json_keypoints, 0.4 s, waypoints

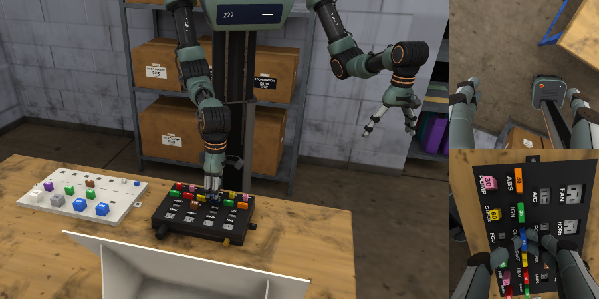R 540 -189 54, 5 -2 -100, 89 -45 5, 4, tips 0 -11 145, 12 10 147, -12 10 146. L 512 353 204, 0 0 -100, 0 -100 0, 126, tips 0 75 145, 12 -74 147, -12 -74 147. Base. Camera 1380 -331 678, -86 17 -48, 19 98 1
{"right": {"points": [534.4, -186.6, 174.3, 529.4, -183.3, 53.8, 550.6, -194.1, 55.0], "thumb": [0.0, -10.8, 144.9], "index": [11.5, 9.8, 146.6], "middle": [-11.5, 10.3, 146.3]}, "left": {"points": [511.9, 353.1, 323.7, 511.6, 279.8, 203.8, 511.7, 425.9, 203.6], "thumb": [0.0, 75.1, 145.4], "index": [11.5, -74.1, 146.5], "middle": [-11.5, -74.1, 146.5]}, "base": [0.0, 0.0, 0.000]}

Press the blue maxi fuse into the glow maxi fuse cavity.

{"right": {"points": [536.6, -187.1, 174.1, 533.3, -184.7, 53.8, 551.1, -193.7, 54.8], "thumb": [0.0, 1.9, 139.3], "index": [11.5, 0.4, 142.5], "middle": [-11.5, 1.1, 142.5]}, "left": {"points": [512.1, 353.0, 323.6, 511.7, 279.8, 203.6, 511.7, 425.9, 203.5]}, "base": [-0.1, 0.1, 0.000]}
